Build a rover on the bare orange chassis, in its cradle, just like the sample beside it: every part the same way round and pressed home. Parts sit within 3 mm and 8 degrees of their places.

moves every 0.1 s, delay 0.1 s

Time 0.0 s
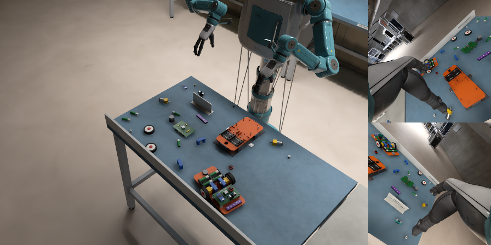C544 R530765665500600500428500431096t515488623i521606624m504606625e516737745 L596765586500600500572500569096t515512623i521394624m504394625e674756611

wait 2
R501503500500499499500
R502506499499497498500e504509504
R502510498499496497500e506516506
R502514498498495497500e509521508
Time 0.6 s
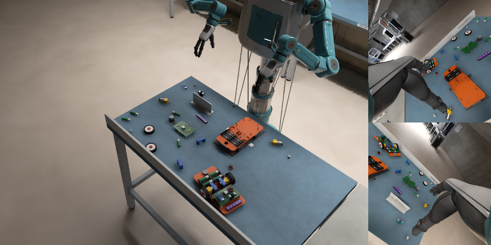C544 R531767664502600499430501429096t515488623i521606624m504606625e517738746 L596765586500600500572500569096t515512623i521394624m504394625e675756611

R501518499497494496500e512525512
R500521500497493496500e515528516
R497524503496493497500e519530519
R495527506496493498500e521530522
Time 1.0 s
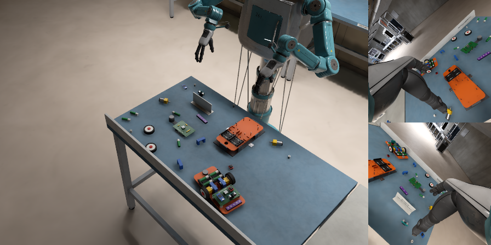C544 R531775664508600496437502422096t515488623i521606624m504606625e522749751 L596765586500600500572500569096t515512623i521394624m504394625e674756611

R492529510497495499500e524529525
R490531515497496500500e526527527
R488533519498496502500e528525529
R486534524499497504500e528521529
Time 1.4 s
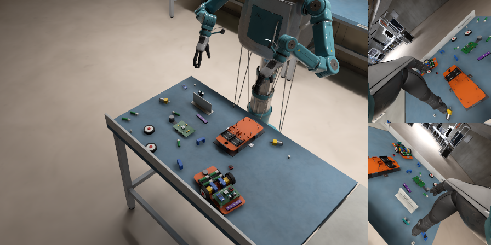C544 R528788669510599492443499418096t515488623i521606624m504606625e532761761 L596766586500600500572500569096t515512623i521394624m504394625e675756611

R486533527500498504500e528517529
R486531529501499505500e527513527
R487528528502500505500e524509524
R489523526503500505500e520506520
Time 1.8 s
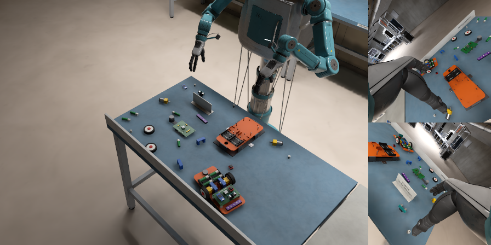C544 R521801680504600493446496416096t515488623i521606624m504606625e544768774 L596765586500600500572500569096t515512623i521394624m504394625e674756611

R492518523503499504500e517504516
R494513517502500503500e512502512
R497508510501500502500e507501507
R499504504
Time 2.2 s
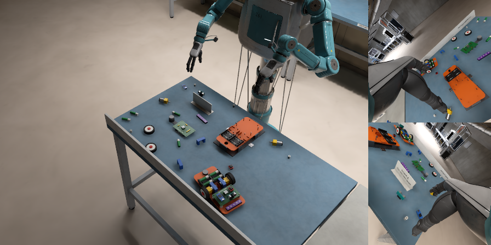C544 R518808689499600496446496416096t515488623i521606624m504606625e551770781 L596765586500600500572500569096t515512623i521394624m504394625e675756611

R500501501
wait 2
Rm500499500
Ri498500500m500488501
Ri496500500m500457488
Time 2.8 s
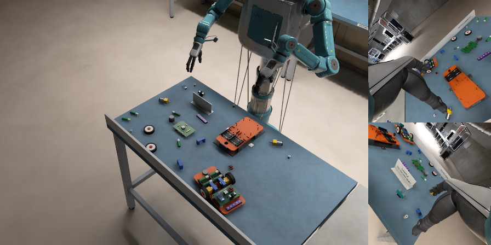C544 R518809690498600496447496416096t515488623i521606624m504606625e552770782 L596765586500600500572500569096t515512623i521394624m504394625e675756611

Ri495500500m501442464
Rm502455454
Ri498500500m502478464
Rm501495484
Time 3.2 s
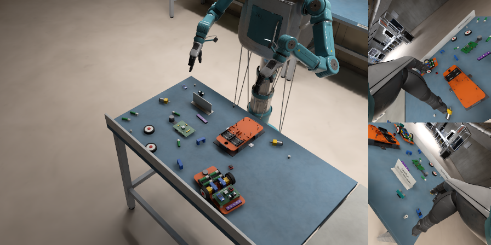C544 R518809690498600496447496416073t515488623i516604624m505547587e552770782 L596765586500600500572500569096t515512623i521394624m504394625e675756611

Rm500498493
Rm500500495
R499503500t500505501i499495501
R499511501t500510501i499489501m500500498
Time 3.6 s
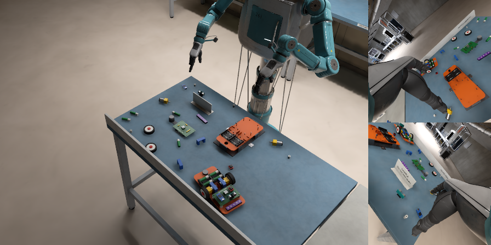C544 R518809690498600496447496416072t515488623i516605624m506544575e552770782 L596765586500600500572500569096t515512623i521394624m504394625e675756611

R498522502t500512501i500489501
R497534502t500513500i500488500
R496540502501500501500t500512500i500487500
R497539502t500513500i500487500
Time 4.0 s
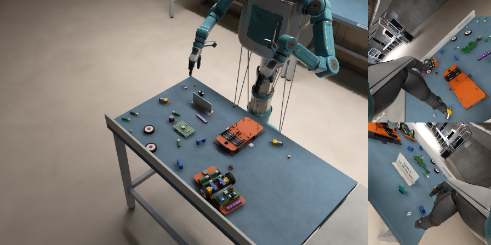C544 R516820691498600496447496416050t515502624i515591625m506544574e554771782 L596765586500600500572500569096t515512623i521394624m504394625e675756611

R498533502t500514500i500487500
R499523501t500512500i500488500
R500514500t500510500i500489500
Rt500509500i500495500
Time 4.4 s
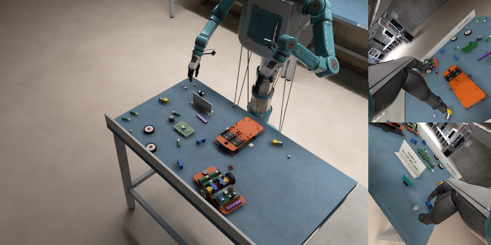C544 R516833691497600497447496415027t515517624i515575625m506544574e556773780 L596765586500600500572500569096t515512623i521394624m504394625e675756611

Rt500502500i500496500
Rt500502500
Rt500503500i500496500
Rt500504500
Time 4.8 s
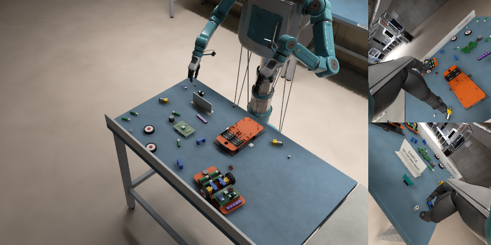C544 R516833691497600497447496415020t515522624i515570625m506544574e557774779 L596765586500600500572500569096t515512623i521394624m504394625e675756611

hold
Rt501513497i502487497m500500498
Rt500502500i500498500m500500501
Rt501510498i501490498m500500499
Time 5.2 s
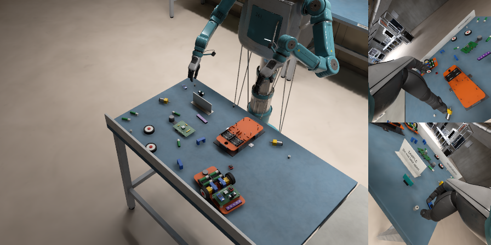C544 R516833691497600497447496415008t516530623i516562624m506544573e557774779 L596765586500600500572500569096t515512623i521394624m504394625e675756611

Rt499495501i498506501m500500501
Ri499505501
hold
hold
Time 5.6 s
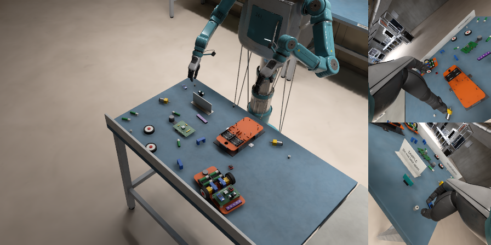C544 R516833691497600497447496415011t515529624i515565625m506544574e557774779 L596765586500600500572500569096t515512623i521394624m504394625e675756611

R503507499
R506514497
R506518497499500499500
R504518498t500502500i500498500
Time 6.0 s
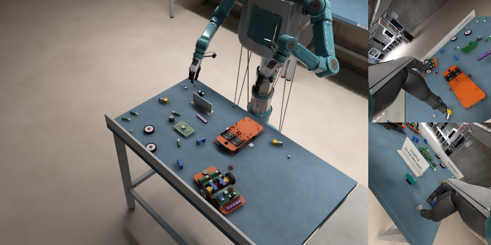C544 R517837690498600497447496415013t515527624i515566626m506544574e558775778 L596765586500600500572500569096t515512623i521394624m504394625e675756611

R502514499t500504499i500496499
R501509499t500502500i500498500
Rt500503499i500497499
Rt501505499i501494499m500500497
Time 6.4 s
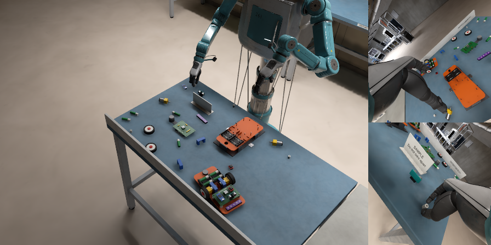C544 R518842690498600496447496416009t515530624i516564625m506544574e559776776 L596765586500600500572500569096t515512623i521394624m504394625e675756611

Rt500499500i500499500m500500501
Rt500502500i500497500m500500499
Rt499500501i499499501m500500502
Rt500502501i500497501
Rt500502501i500496501
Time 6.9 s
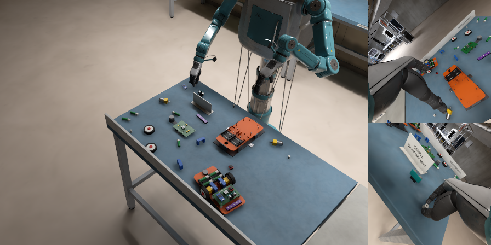C544 R518842690498600496447496415005t515532624i516560625m506544573e559776776 L596765586500600500572500569096t515512623i521394624m504394625e675756611

Rt500504500i501495500
Rt500505500i501493499
Rt500501500i500496499
Rt501504499i501494498m500500499
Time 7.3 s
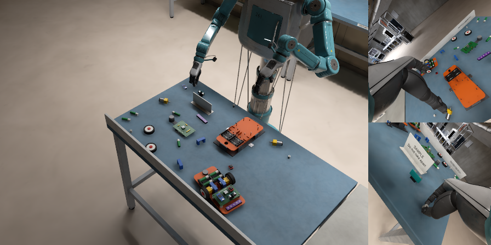C544 R518842690498600496447496415002t515534625i516557626m506544574e559776776 L596765586500600500572500569096t515512623i521394624m504394625e675756611

Rt501508497i502491497m500500497
Rt501509497
R500496500t501510497i501491497m500500497
R500489500m500500497
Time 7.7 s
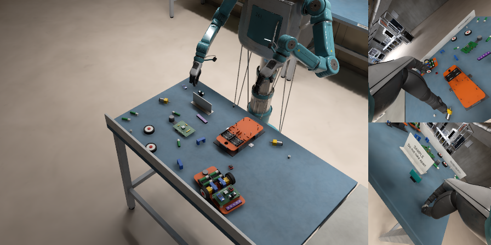C544 R518842690498600496447496415001t515534624i517555626m506544572e559776776 L596765586500600500572500569096t515512623i521394624m504394625e675756611

R500478500t501509498m500500497
R500465500
R500459500m500500497
R500461500
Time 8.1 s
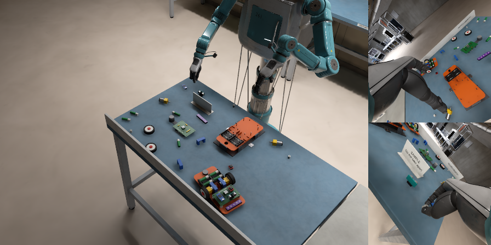C544 R518833690498600496447495416001t515534625i516555626m506544569e558774779 L596765586500600500572500569096t515512623i521394624m504394625e675756611

R500468500
R500477500m500500497
R500488500
R500495500
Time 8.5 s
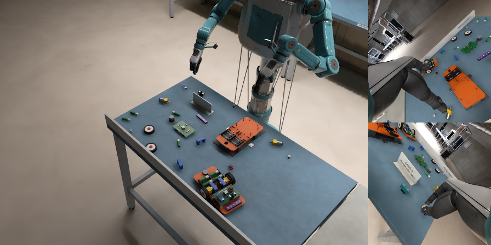C544 R518819690498600496447495416001t515534625i516555626m506544566e555772781 L596765586500600500572500569096t515512623i521394624m504394625e675756611

Rm500501498
R500500500
hold
B501499502
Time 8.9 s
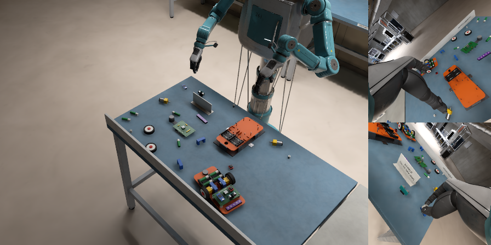C544 R518818690498600496447496416001t515534625i516555626m506545563e555772781 L596766586500600500572500569096t515512623i521394624m504394625e675756611

B502497510
B504495520
B507492531
B509489541
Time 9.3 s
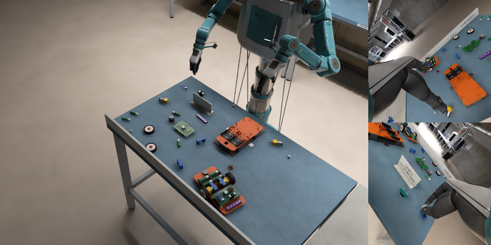C544 R517818685498600496450496413001t515534625i516555626m506545563e551772779 L600765585500600500569500572096t515512623i521394624m504394625e676756613

B511487550
B513485557
B515484564
B516483569
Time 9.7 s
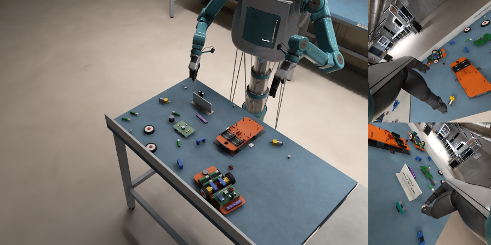C544 R516818668499600496465496406001t515534625i516555626m506545563e536772767 L614765582500600500557500582096t515512623i521394624m504394625e684756621

B517481573
B518481576
B518481577
B518481576
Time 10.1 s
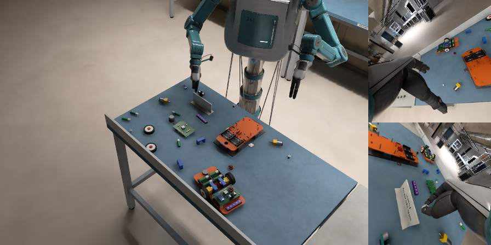C544 R519818643500600496487496401001t515534625i516555626m506545563e516772744 L634765581500600500536500593096t515512623i521394624m504394625e693756635

B517481575
B517482571
B515483566
B514484560
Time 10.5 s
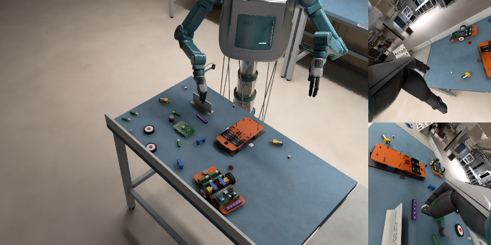C544 R527818619501600496510496401001t515534625i516555626m506545563e501772716 L653765585500600500514500599096t515512623i521394624m504394625e699756652

B512486553
B510489545
B508491535
B505494525
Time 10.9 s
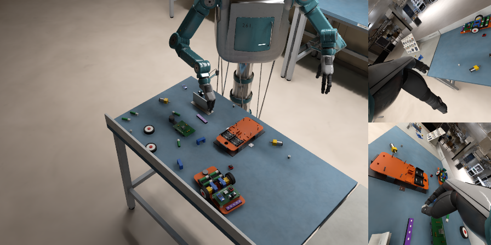C544 R536818604501600496526496403001t515534625i516555626m506545563e495772695 L666765590500600500499500600096t515512623i521394624m504394625e701756664

B503496515
hold
hold
R507501498500503500500 B500500500
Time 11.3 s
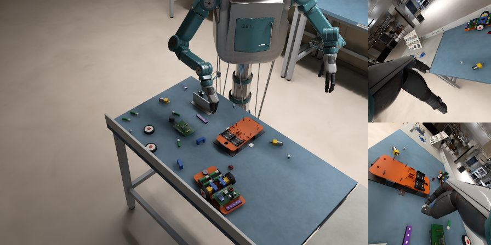C544 R539818601502600496529496404001t515534625i516555626m506545563e494772688 L669765592500600500495500600096t515512623i521394624m504394625e701756668

R516502496500506500500
R529504493500510500500
R539505491500514500500
R546506489500517500500
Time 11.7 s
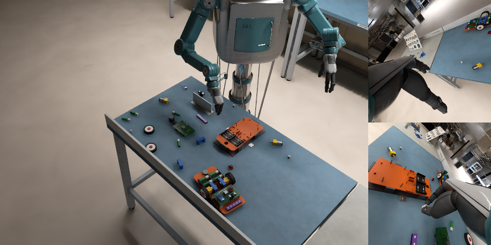C544 R548819599502600496518496402001t515534625i516555626m506545563e502776687 L669765592500600500495500600096t515512623i521394624m504394625e701756668

R548507488500518501500e556512485
R544508489500516501500e541504480
R535509491499513501500e526499479
R521511495499509500500e513498485
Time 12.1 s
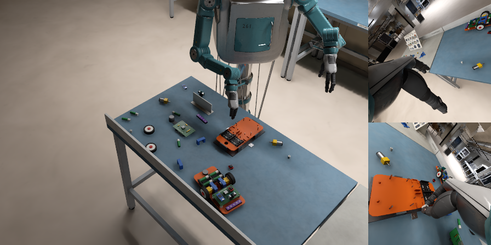C544 R567822594500600496494496400001t515534625i516555626m506545563e524781680 L669765592500600500495500600096t515512623i521394624m504394625e701756668

R510511498500505500500e505499492
R503507500
R501502500
hold
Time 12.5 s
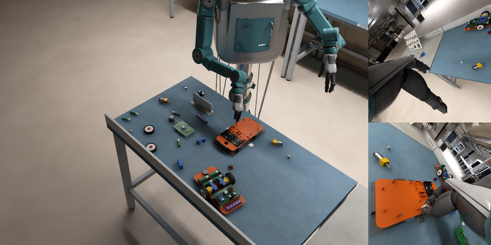C544 R571826593499600496487496401001t515534625i516555626m506545563e527781676 L669765592500600500495500600096t515512623i521394624m504394625e701756668

hold
R500502499e497499498
R501503499499500499500e495498496
R501504499e494498495
R500505500e495498495
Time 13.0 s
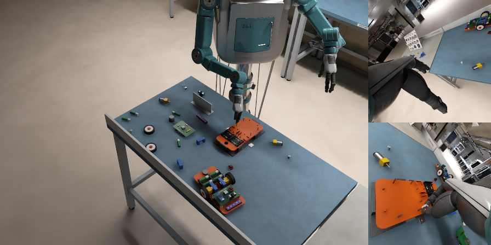C544 R571827593500600495487495401001t515534625i516555626m506545563e526781675 L669765592500600500495500600096t515512623i521394624m504394625e701756668

R500506500e495498495
R500506500e496499495
R500504500t500509497i501492498e498499497
Re499500498
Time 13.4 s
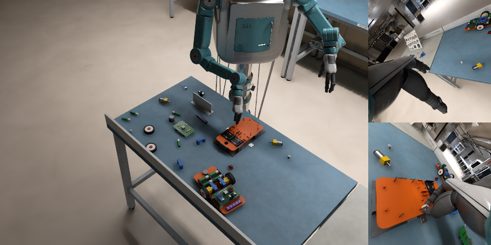C544 R571829593500600495487495401001t515534625i516556626m506545563e524780673 L669766592500600500495500600096t515512623i521394624m504394625e701756668

hold
hold
R500505500
R500510500
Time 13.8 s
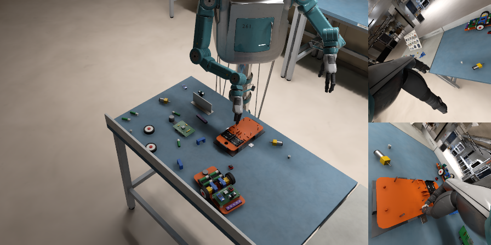C544 R571830592500600495487495401001t515535624i516556626m506545563e524780673 L669765592500600500495500600096t515512623i521394624m504394625e701756668

R500511500
R500509500t501507498i501493498
R500506500t500502499i500498499
Rt500499500i500501500
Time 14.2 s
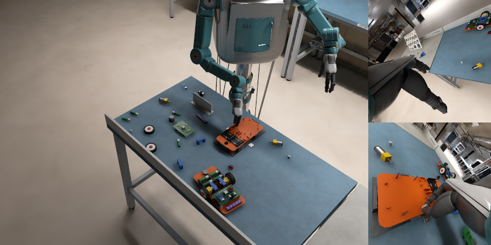C544 R571834592500600495488495401001t515535624i516556626m506545563e525780673 L669765592500600500495500600096t515512623i521394624m504394625e701756668

Rt500499500i500502500
Rt500498500i500502500
Rt500498500i499503500
Rt500494500i499507500m500500502
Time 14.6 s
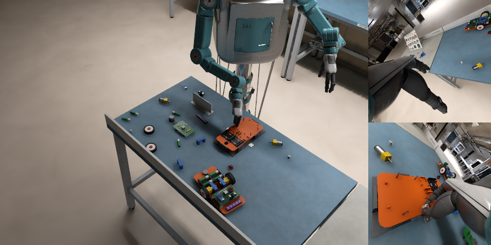C544 R571834592500600495487495401004t515532624i516558626m506545563e525780673 L669765592500600500495500600096t515512623i521394624m504394625e701756668

Ri499508499m500501504
Rt501497500i500505499m500499506
Rt501500500m500499504
R500499500m500497505
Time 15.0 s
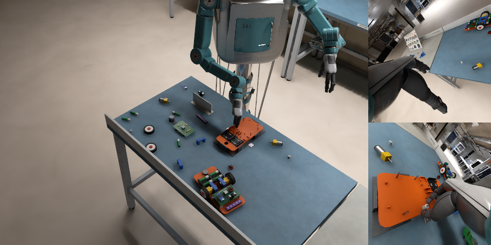C544 R571834593500600495488495401012t515528624i515565625m506545568e525780674 L669765592500600500495500600096t515512623i521394624m504394625e701756668

R500493500t500501500m500499504
R500486500m500499504e493497495
R500480504500495500500
R499478509500489500500t500498500i500502500m500501502
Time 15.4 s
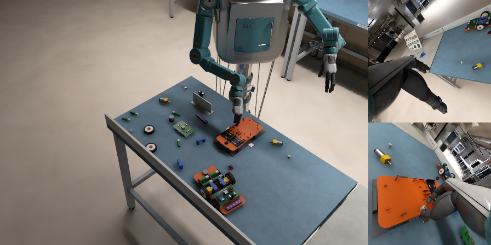C544 R571830593500600495488495401011t515529624i515565625m506543573e523780673 L669765592500600500495500600096t515512623i521394624m504394625e701756668

R499484518501484500500
R500492525500482501500
R500498529500482500500
R500501529500481500500
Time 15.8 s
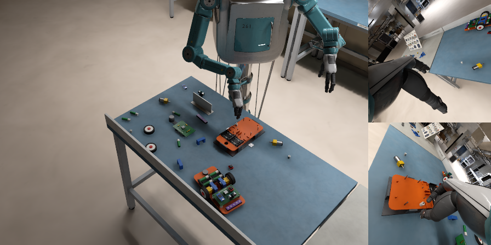C544 R571824601501600495512495401014t515527624i516567625m506544574e514778675 L669766592500600500495500600096t515512623i521394624m504394625e701756668

R500503528501481500500
R500504528501482500500
R500506529500482500500
R500506528500481499500
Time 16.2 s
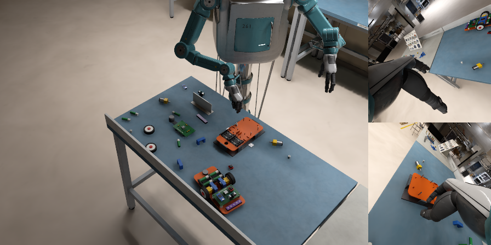C544 R571825614502600495539495408014t515527624i516567625m506544574e502775680 L669766592500600500495500600096t515512623i521394624m504394625e701756668

R500506528501481499500e475487500
R499506528500482500500e478486499
R499507527500482500500e481487499
R500508528501481500500
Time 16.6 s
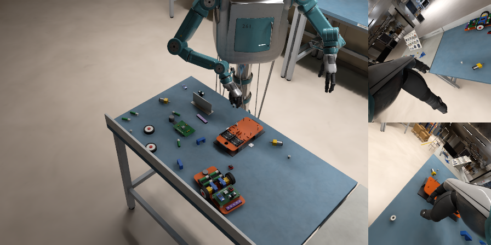C544 R571828626503600496562495422014t515527624i516567625m506544574e492770681 L669765592500600500495500600096t515512623i521394624m504394625e701756668

R500508527501481500500
R500509524500483500500
R500510518500486500500
R500509511501490500500
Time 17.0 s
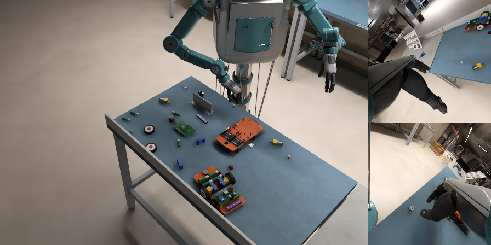C544 R571832637504600497581495441014t515527624i516567625m506544574e486766681 L669766592500600500495500600096t515512623i521394624m504394625e701756668

R500505505
R500502501500499500500
hold
hold
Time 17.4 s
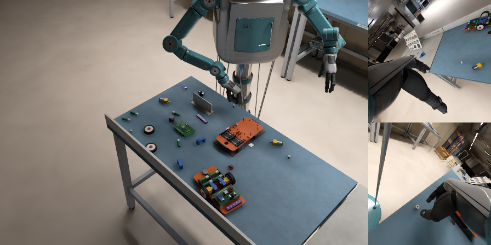C544 R571834639504600497584495446014t515527624i516567625m506544574e485765679 L669765592500600500495500600096t515512623i521394624m504394625e701756668

R502507502
R504513505
R505517505
R503517503t500503500i500497500
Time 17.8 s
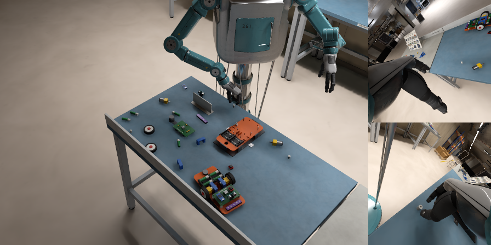C544 R572837640504600497584495446014t515527624i516567625m506544574e487766680 L669765592500600500495500600096t515512623i521394624m504394625e701756668

R502513502501500500500i500497499
R500509501t500508498i500493498m500500497
Rt500501500i500499500m499500500
Rt500504499i500497500m500500499
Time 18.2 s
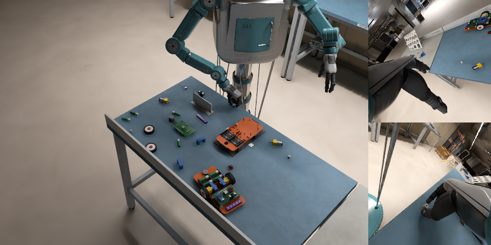C544 R573843641504600498584496446007t515531624i516562624m506544573e489768681 L669765592500600500495500600096t515512623i521394624m504394625e701756668

R500500500t501504499i501496499m500500497
Rt500502501i500498501m500500501
Rt500501501i500499501
Rt499501501i499499501
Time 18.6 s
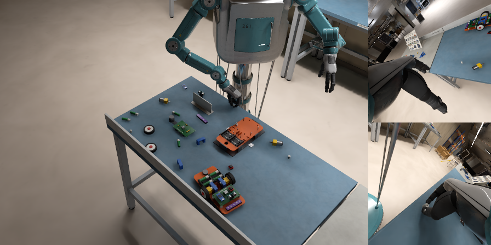C544 R573843641504600498584496446003t515534624i516561625m506544572e489768681 L669765592500600500495500600096t515512623i521394624m504394625e701756668

Rt500504500i500495500
Rt500504500i500495500
Rt500501500i500498500
Rt500504498i500496498
